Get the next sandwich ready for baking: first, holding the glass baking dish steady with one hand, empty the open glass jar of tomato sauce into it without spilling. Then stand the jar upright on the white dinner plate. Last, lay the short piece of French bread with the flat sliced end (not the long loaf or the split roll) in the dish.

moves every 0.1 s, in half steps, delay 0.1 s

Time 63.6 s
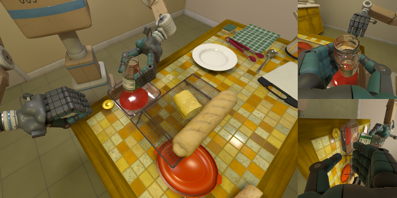C554 R433608317571550549541414529034t500468680i543528684m514528684r486528684l457528684e345577358 L480600355442537427419486557067t500548680i543455684m514455684r486455684l457455684e501572485

L503490500499496498500
L510484500497492500500
L523478500497488503500
L536472500495482504500
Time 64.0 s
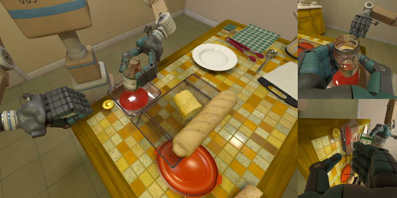C554 R433608317571550549541414529034t500468680i543528684m514528684r486528684l457528684e345577358 L482598355445537425417487554067t500548680i543455684m514455684r486455684l457455684e501571487

L547462498494474505500
L556454496492468506500
L563450495492466506500
L565452494492466506500
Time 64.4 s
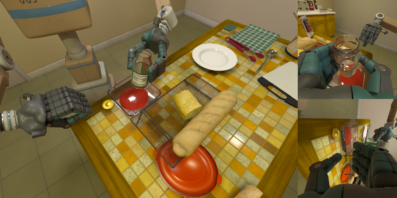C554 R433608317571550549541414529034t500468680i543528684m514528684r486528683l457528684e345577358 L493590354460531414408485537067t500548680i543455684m514455684r486455684l457455684e506561492

L562452497491466505500
L557454498491466505500
L547460501493470503500
L537466504494476502500
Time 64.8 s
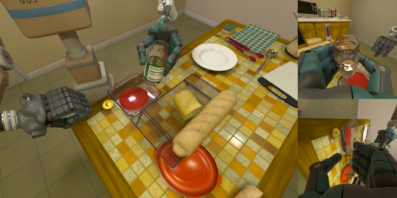C554 R433608317571550549541414529034t500468680i543528683m514528684r486528683l457528684e345577357 L507581352482526405403483514067t500548680i543455684m514455684r486455684l457455684e510548496

L522474505496484501500
L512482506496490501500
hold
hold
